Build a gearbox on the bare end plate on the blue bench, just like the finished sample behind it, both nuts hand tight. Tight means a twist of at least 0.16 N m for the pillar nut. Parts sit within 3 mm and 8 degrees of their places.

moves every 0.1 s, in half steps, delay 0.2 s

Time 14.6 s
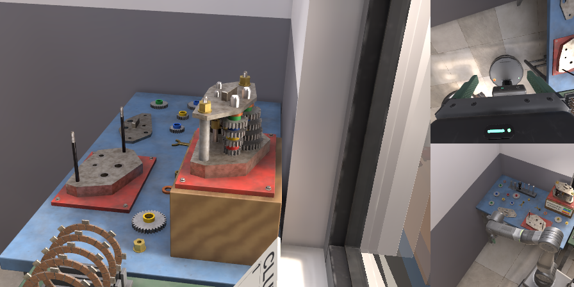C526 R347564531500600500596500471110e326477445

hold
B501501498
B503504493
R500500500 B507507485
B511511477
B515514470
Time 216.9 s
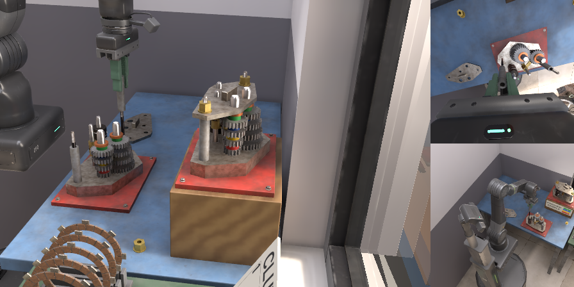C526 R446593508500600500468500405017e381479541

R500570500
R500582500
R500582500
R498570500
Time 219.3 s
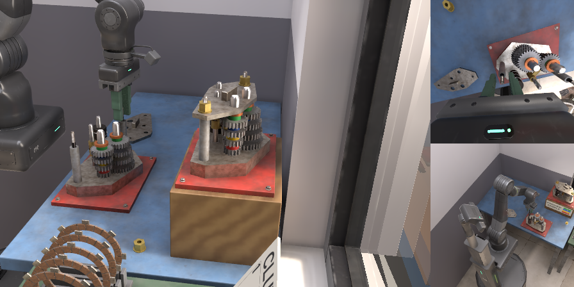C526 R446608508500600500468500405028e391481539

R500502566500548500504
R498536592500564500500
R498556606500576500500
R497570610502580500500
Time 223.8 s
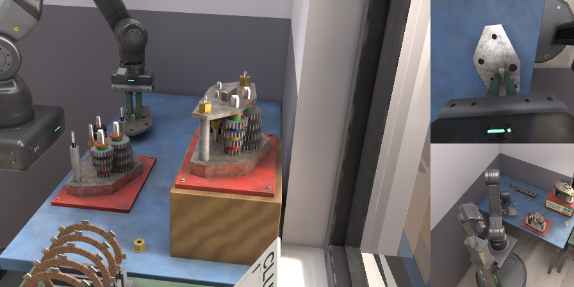C526 R445631561500600500400500502012e409490565

R491416415500410500500
R489424413498408500500
R489430413498408500500
R491436413498408500500
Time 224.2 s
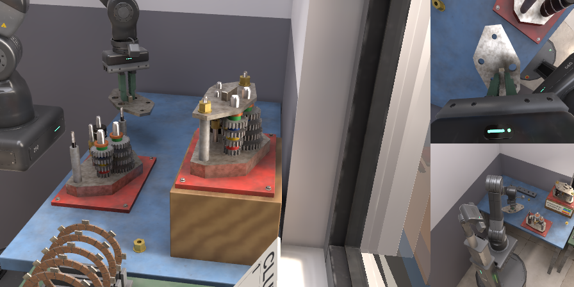C526 R443612544501600501417501445012e389481552

R491442413498408500500
R491446413498408500500
R491452413498408500500
R491458413498406500500
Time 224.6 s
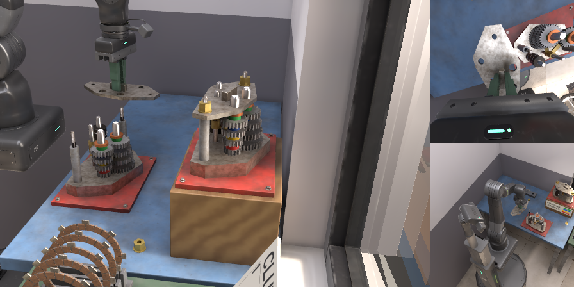C526 R441599526501600500470501405012e377478546

R491464413498406502500
R493472413498408500500
R493486415498410500500
R491500417498412500500
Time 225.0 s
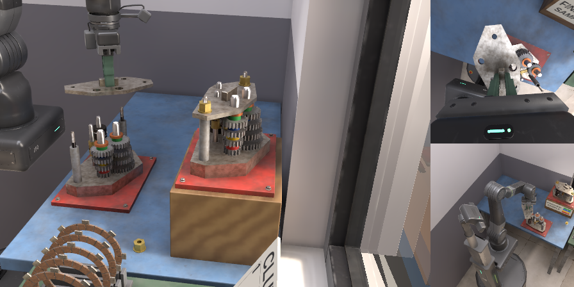C526 R439591508500600500538500407012e373478543

R494524430500426500500
R495544448500444500500
R498548470498468500500
R499538490498486500500
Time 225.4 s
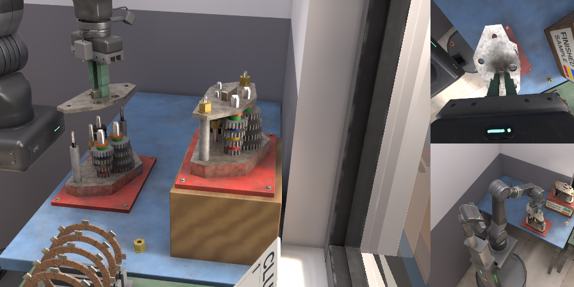C526 R438593492501600501583500444012e379479538

R498520500
hold
hold
hold
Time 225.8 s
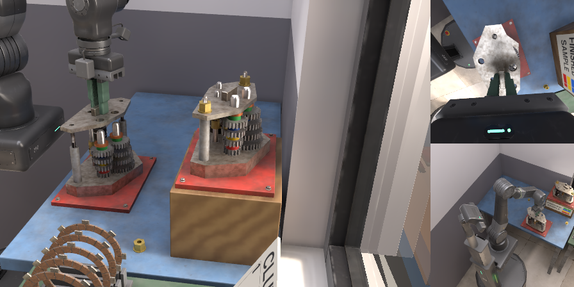C526 R438600489500600500588500453012e385480534

hold
hold
hold
R500498502
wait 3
R498504502
R498510504
R498514504
R498514502
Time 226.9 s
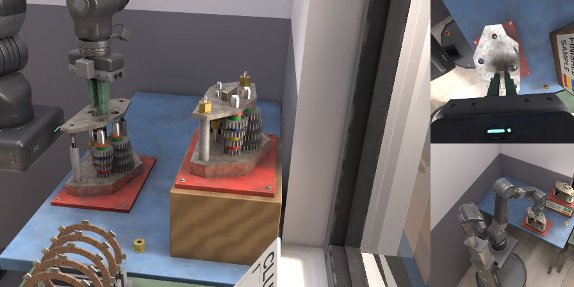C526 R438601489500600500588500453012e385480534

R498514502
R498514502
R498514502
R498512502
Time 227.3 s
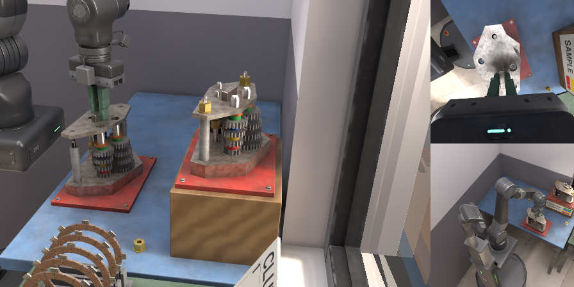C526 R438604489500600500588500453012e388481533

R500506502
hold
hold
hold
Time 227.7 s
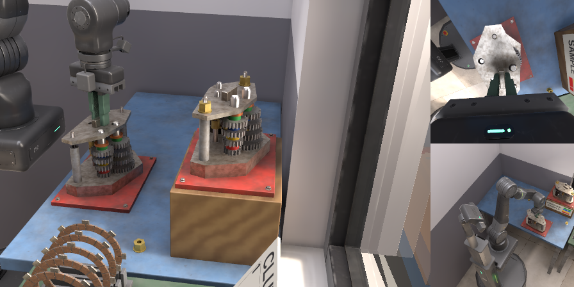C526 R438607489500600500588500453012e390482532

R498506502
R498516502
R498518502
R498512502
hold
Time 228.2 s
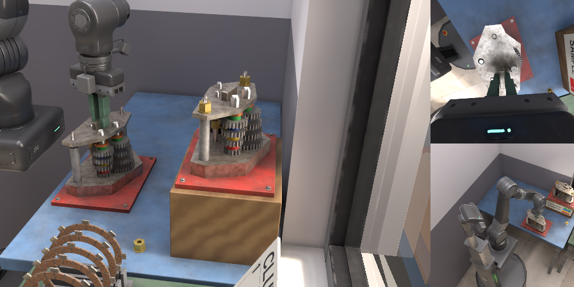C526 R438609489501600500588499453012e391482531

hold
R498502502500502500510
R498502502500502500505
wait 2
R498502502500500500500
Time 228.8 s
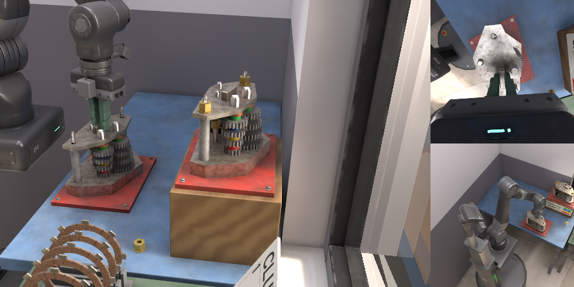C526 R438611489500600500588500452012e392483530

hold
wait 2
R500484502
R500466502
R498444500
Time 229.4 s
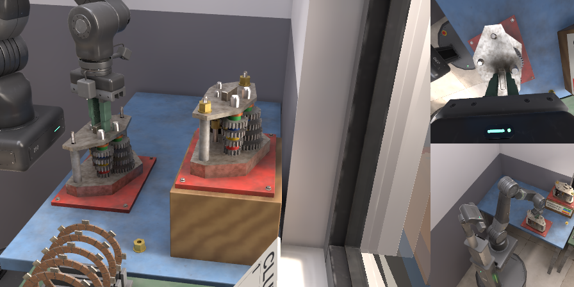C526 R438611489500600500588500452017e393483530

R500436494500498502500
R512456473498488502500
R523486447496478502521
R535520418494468504500
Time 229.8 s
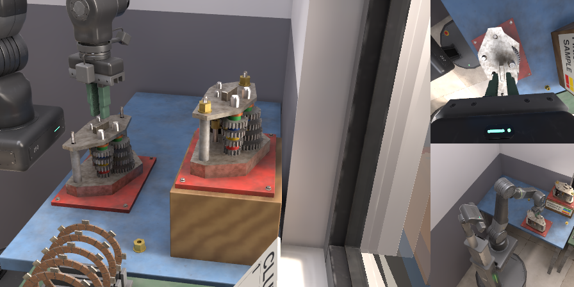C526 R438601489500600500588500453017e386480534

R544540398490460503500
R547556393490458501500
R545562393488458501500
R544566395488458499500
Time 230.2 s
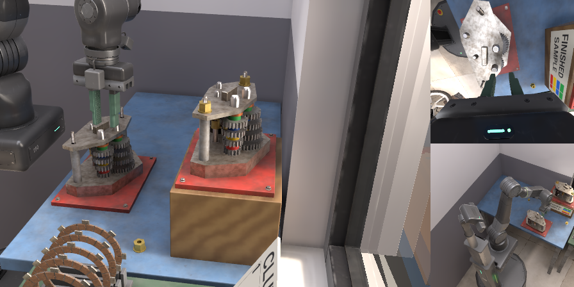C526 R445603473498600495596500473038e396485525

R546568397488458499500
R546570399488460499500
R544570400488460497500
R542568408490462495500
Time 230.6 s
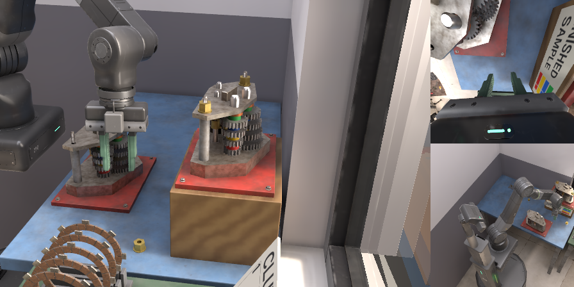C526 R455617450500599488600500504038e411496509

R537562420490466495500
R525548443492476498500
R514530467494486498500
R507514486
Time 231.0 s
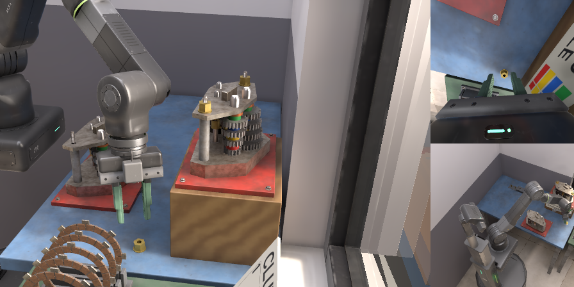C526 R464632430506598483595500531038e421511495

hold
hold
hold
hold
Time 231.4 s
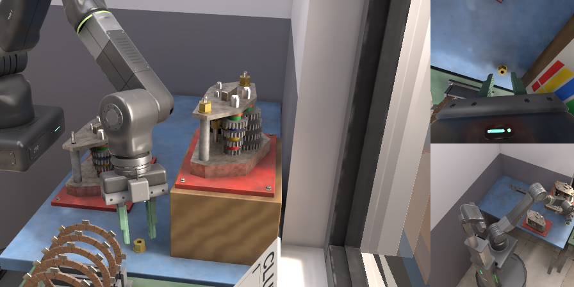C526 R466636426508598481593500537038e423515492

hold
hold
R498496504
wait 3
R498508500484508495500
R498518500473516490500
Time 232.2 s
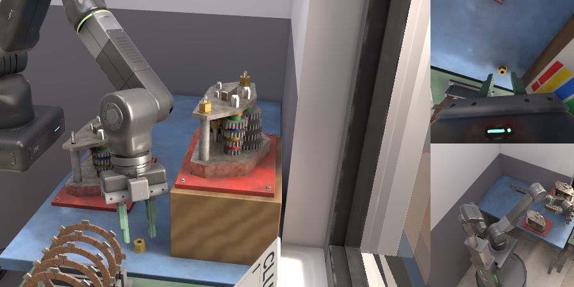C526 R466636426508598481593500537038e423515492

R502520506480512493500
R502518504492504496500
R498512502
R496506502500500500462
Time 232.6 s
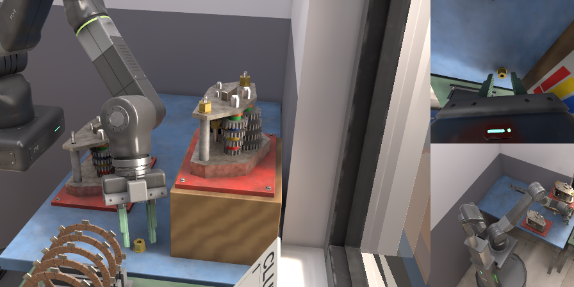C526 R466640426510594468596500530038e425515494

hold
hold
hold
hold
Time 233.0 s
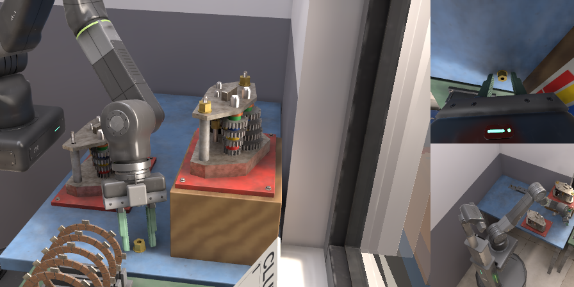C526 R466641426510594468596500530034e425516493

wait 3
R498486504
R493470510
R478450527500502500500
R461436544
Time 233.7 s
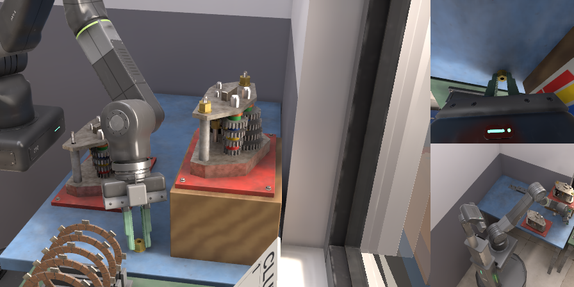C526 R466641426510594468596500530018e425515493

R448428561500502500500
R440426570500504500500
R435426576500504500500
R435428576500504500500
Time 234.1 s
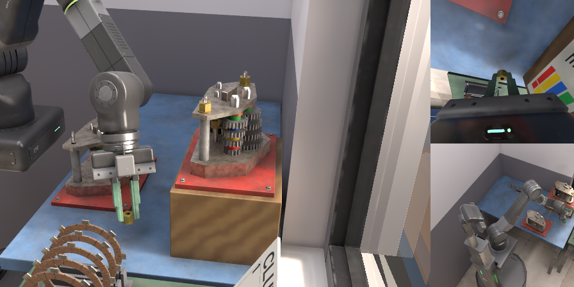C526 R459628434510594467596500529018e417504501

R433430578
R433434580502504502500
R431436580
R431442578500504500500
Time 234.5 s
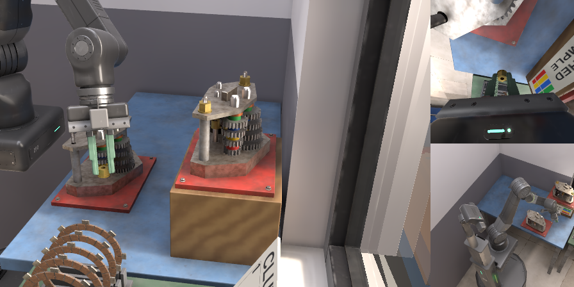C526 R445613450509594467597500526018e401489516

R438456570500504500500
R450472559
R470492538
R485506519
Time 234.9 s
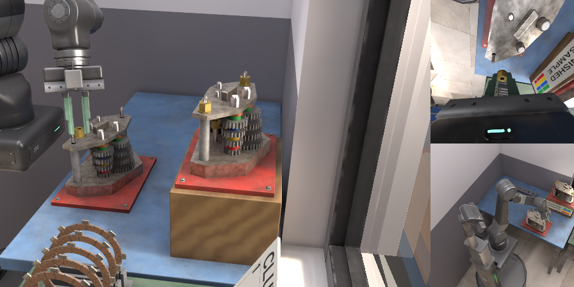C526 R431601466509594466597500523018e383480532

hold
hold
hold
hold
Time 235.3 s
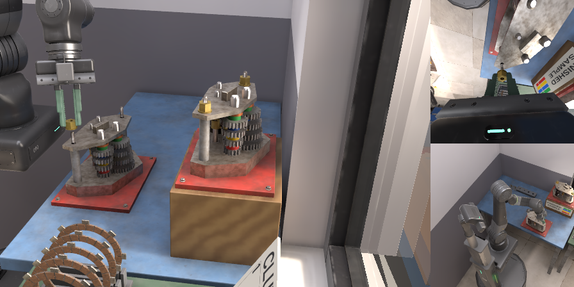C526 R427601471508594467597500523018e378479535

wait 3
R500502500
hold
R500500500
hold
hold
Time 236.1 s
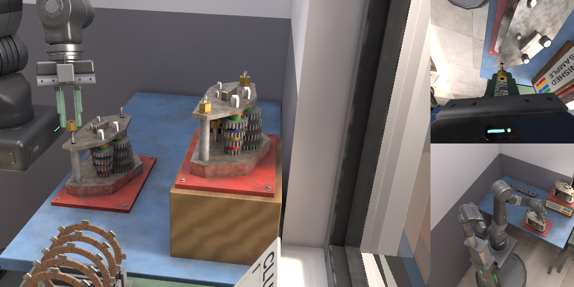C526 R427601471508594467597500523018e379479535

R500504502
R500512502
R500518500
R500520500
R500522502
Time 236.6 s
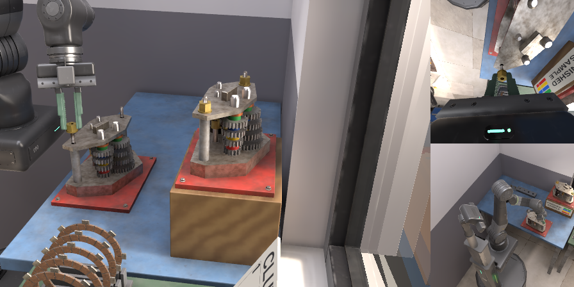C526 R427603471508594467597500523018e380479534

R500520502
R500516502
R498510500
R500504500
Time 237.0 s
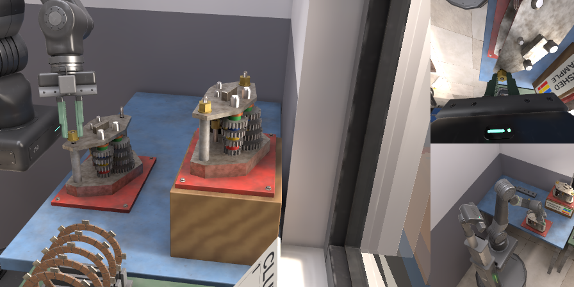C526 R427608471508594467597500523018e384480532

hold
hold
R498502500500530500500
R498502500500560500500
R498502500500570500500
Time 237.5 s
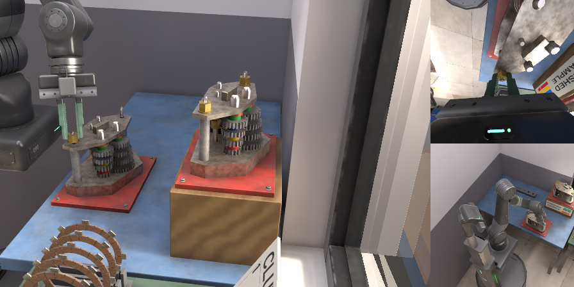C526 R427608471508594467597500523018e385481531

R498502500500570498500
R498502502500572498500
R498500502500572500500
R498500502500572500500
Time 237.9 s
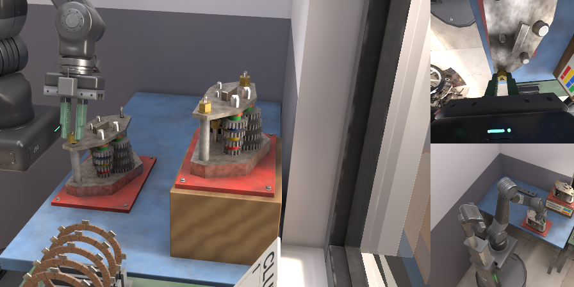C526 R426608471492594467597500477018e390482530

R498498502500566500510
R498498502500542500500
hold
hold
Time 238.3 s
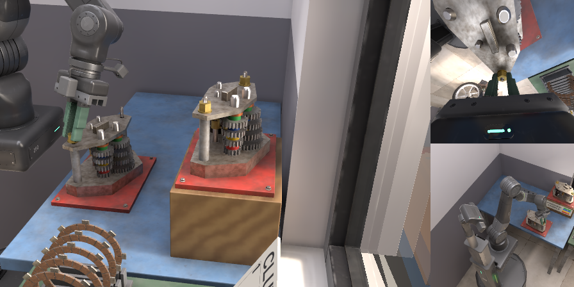C526 R426608471477594476573501432018e396484527

R500500500500496498500
R502500500506472492500
R502500500515444489500
R502500502519432487500
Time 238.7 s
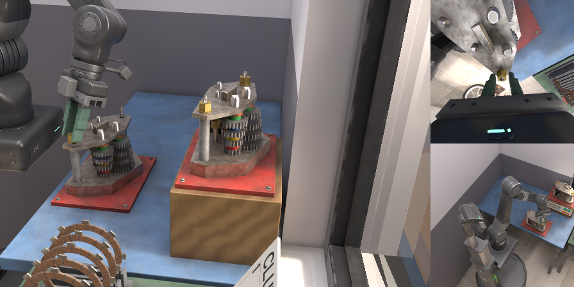C526 R426608471476594477569500428028e396484527

R502500502521430489500
R502498504523430491500
R502498504522430495500
R500500504522430499500
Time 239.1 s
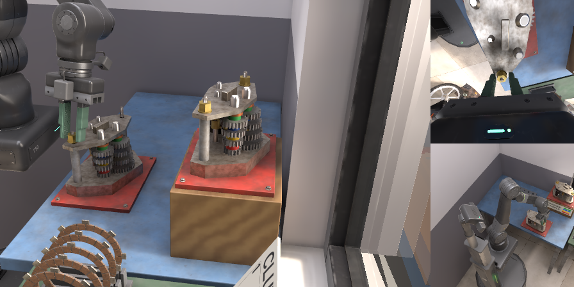C526 R427609471493598483594501466028e390482527

R498500504522434501485
R498498504514458501500
R500498502506484500500
hold
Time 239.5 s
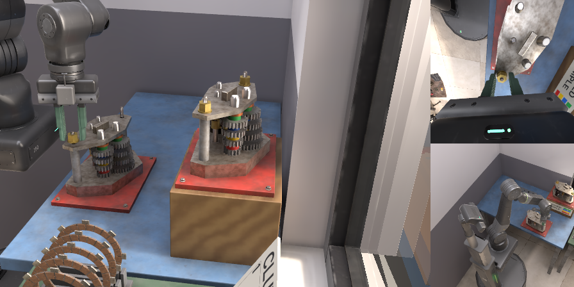C526 R427609472500600498599501515028e389483524

R500500502
hold
R500500502498508500500
R500500502498546500490
R500500502500588500500
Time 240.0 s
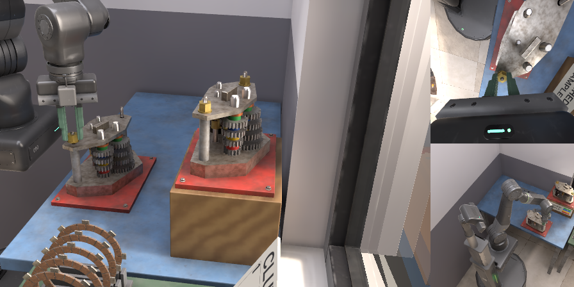C526 R427608472500600500597500522019e389483524

R500500502500608500500
R500500502500612500500
R500500502500614500500
R500500502500614500500
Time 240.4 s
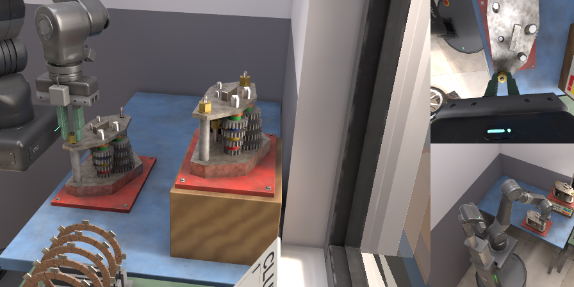C526 R427608472500600500595500469018e389483524

R500500502500612500500
R502500502500612500500
R502500502500614500500
R502500500500614500500
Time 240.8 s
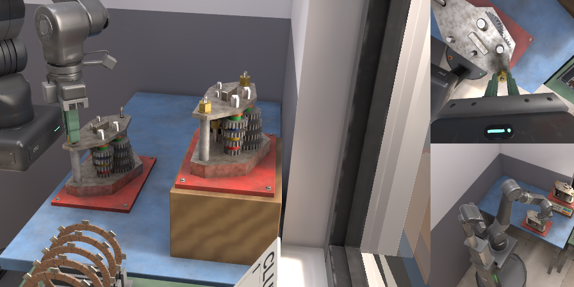C526 R426608472500600500541500409018e389483524

R502500500500614500500
R502500500500612500500
R502500500500612500500
R500500500498614500500
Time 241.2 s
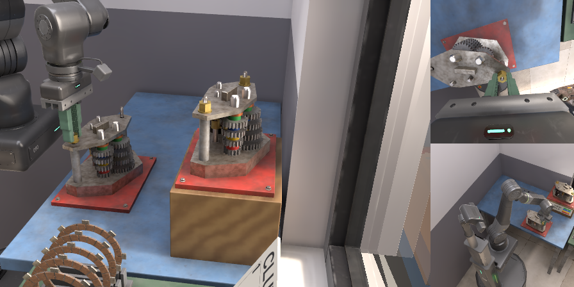C526 R426608472500600500459500409018e389483524

R500500500498614500500
R500500500500612500500
R500500500500612500500
R500500498500614500500
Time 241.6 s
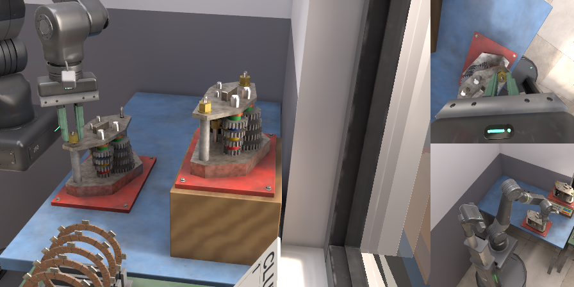C526 R427608472500600500405500469018e389483524

R500500498500614500500
R500500500498612500500
R500500500498612500500
R498500500500614500500
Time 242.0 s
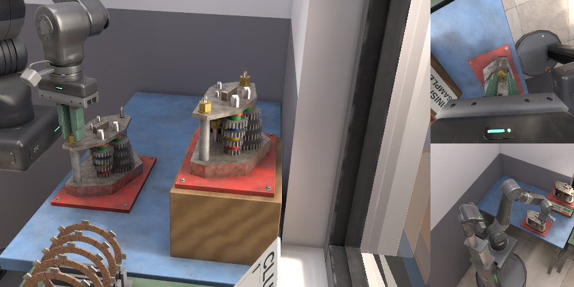C526 R427609472500600500413500550018e389483524

R498500500500614500500
R498500500500612500500
R498500500500612500500
R498500500500606500510
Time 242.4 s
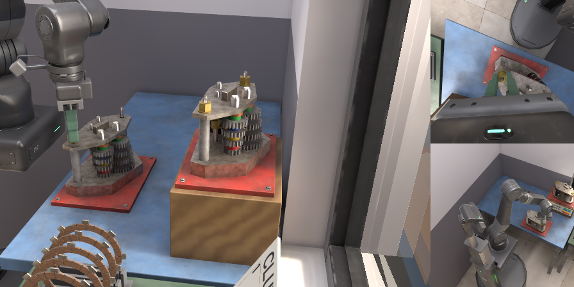C526 R427609472500600500479500598018e389483524

R498500500500568500500
hold
hold
R500500502500492500500
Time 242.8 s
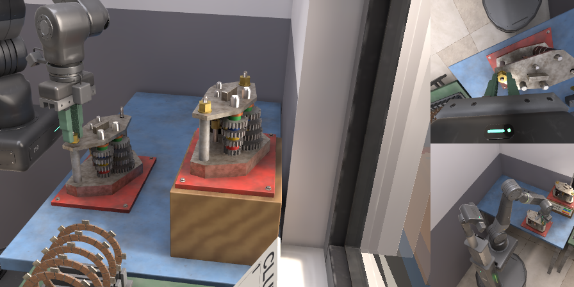C526 R427609472500600500547500588022e389483524

R500500502500452500500
R500500502500408500500
R498498502500386500500
R498498502500382500500
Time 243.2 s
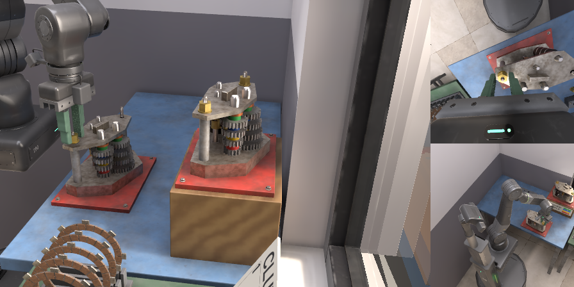C526 R427609472500600500536500593028e389483523

R500498502500382500500
R500500502500382500500
R500500502500382500500
R498500502500382500500
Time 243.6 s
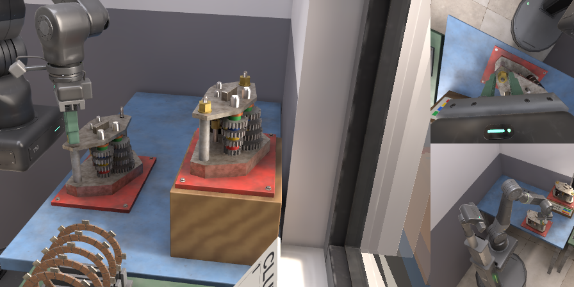C526 R427609472500600500453500588028e389483524

R500498502500382500500
R500498502500382500500
R500498502500382500500
R498500502500382500500
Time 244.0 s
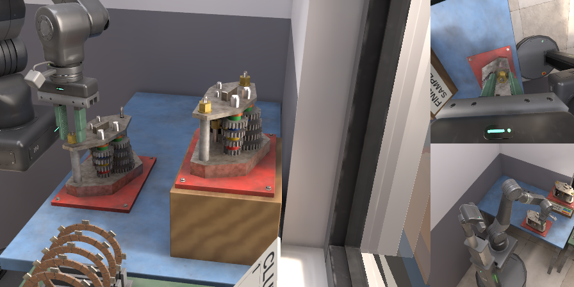C526 R427609472500600500402500520028e389483524

R498500502500382500500
R500500500500384500500
R500498500500384500500
R500498502500382500500
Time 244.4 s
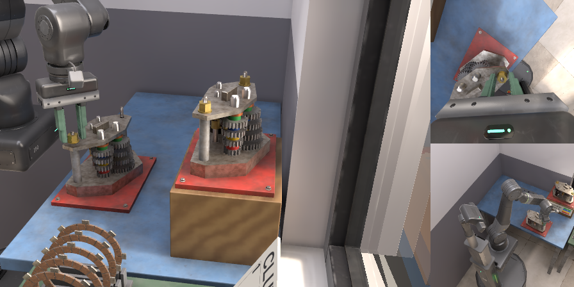C526 R427609472500600500422500438028e389483524

R498498502500382500500
R498500502500382500500
R500500502500382500500
R500500502500382500500
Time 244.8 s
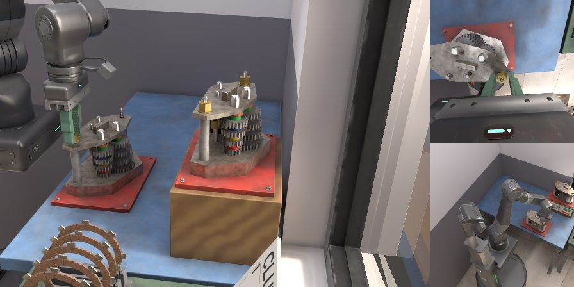C526 R427609472500600500497500400028e389483524

R500498502500382500500
R498498502500382500500
R498498502500382500500
R500500500500390500485
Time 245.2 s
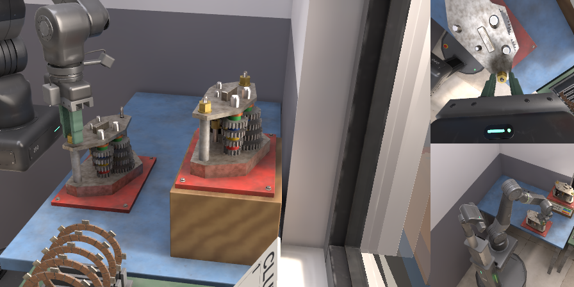C526 R427609472500600501575500434028e389483523

R500500500498432500500
R500500502498476498500
R498498502500496498500
R500498502
